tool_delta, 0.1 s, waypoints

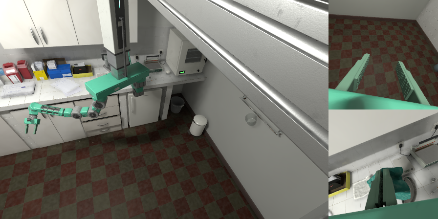R -387 997 1953, -16 55 82, 98 0 19, 3. L -1088 1379 874, -1 61 -79, -100 0 1, 63. Base. Camera 1512, 9 72 69, 99 -12 0

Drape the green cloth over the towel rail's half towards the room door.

R500500500500500500497 L499500499 B500500500
